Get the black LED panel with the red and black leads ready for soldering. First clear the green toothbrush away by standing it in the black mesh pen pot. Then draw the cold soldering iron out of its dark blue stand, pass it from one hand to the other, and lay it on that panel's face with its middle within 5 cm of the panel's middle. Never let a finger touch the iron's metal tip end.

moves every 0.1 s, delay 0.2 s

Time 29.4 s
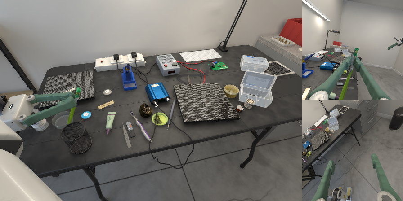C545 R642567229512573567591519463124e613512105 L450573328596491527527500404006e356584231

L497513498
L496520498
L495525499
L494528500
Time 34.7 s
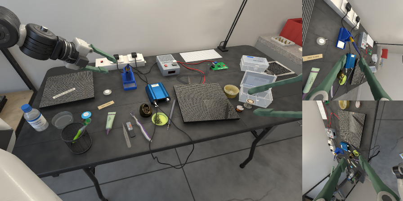C545 R575574329452570553526569433044e644539225 L461585393553564556564427524044e356537313

R479491538494501499500 L510501515488490501500
R481492534494501499500 L509500513489491501500
R484492528493501498500e463468530 L508500511491492501500
R488493522494501497500e467464524 L506500508493493500500
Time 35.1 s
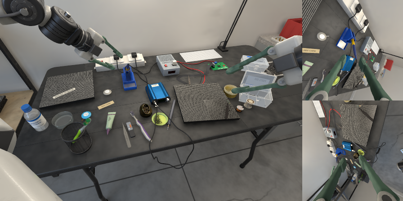C545 R566570344453574547525563426044e630529246 L466585400544574551560434545044e369520326

R492493516495501497500 L504500505495495500500
R495496509497501498500 L503500503497497500500
hold
hold
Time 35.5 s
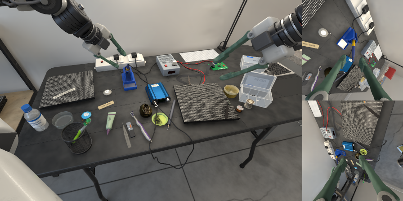C545 R559567357456581539526553419044e614516258 L469586404537581545554442561044e378513332

hold
L500500500500500500494
L501503502e503504503
L503508504
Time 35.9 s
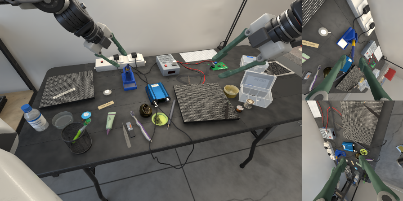C545 R559566358456581539526552419044e612515259 L469586405537582545553442562044e378512332

R501500501 L506513507500499500500
L509517509499498499495
L510520510499498499500
L510521511500498499500
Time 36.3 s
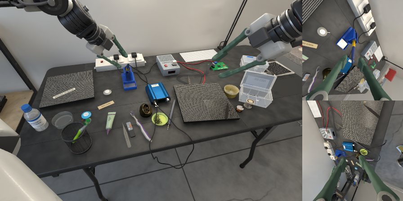C545 R559566358457581539526552419044e612515259 L470588406536582544553443563038e381513334

L509518510500499499500
L507514507
L504509505
L502506503
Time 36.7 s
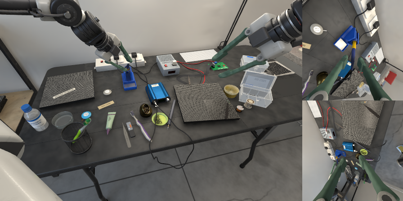C545 R559566358457581539526552419044e612515259 L475598411536582544550443565033e387514338

hold
L500501500
L500500500500500500466
hold
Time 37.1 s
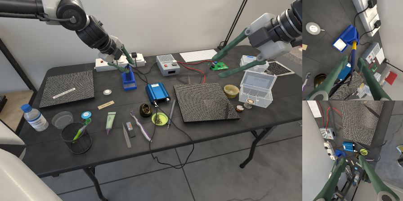C545 R559566358457581539526552419044e612515259 L477601413536582544550443565033e388515339

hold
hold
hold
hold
